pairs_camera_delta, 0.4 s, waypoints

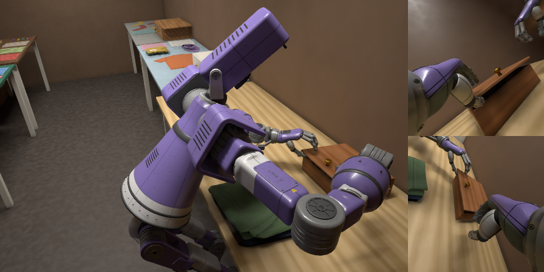R 487 168 1002, 19 84 51, 29 -55 78, 28, tips 15 25 124, 21 68 125, 4 69 125, -12 69 122. L 425 62 1292, 74 67 10, -61 60 51, 40, tips 15 -19 124, 21 -74 125, 4 -74 125, -13 -75 121. Base. Camera 820, -5 -87 -49

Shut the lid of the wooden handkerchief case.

R: position x=+1 y=+0 z=+1 grip=+1 thumb thumb_x=+0 thumb_y=+0 thumb_z=+0 index index_x=+0 index_y=+0 index_z=+0 middle middle_x=+0 middle_y=+1 middle_z=+0 ring ring_x=+0 ring_y=+0 ring_z=+0 | L: position x=+1 y=+19 z=+11 grip=-2 thumb thumb_x=+0 thumb_y=-2 thumb_z=+0 index index_x=+0 index_y=+0 index_z=+0 middle middle_x=+0 middle_y=+0 middle_z=+0 ring ring_x=+0 ring_y=+0 ring_z=+0 | base forward=+0 left=+1 turn_left=+0.0
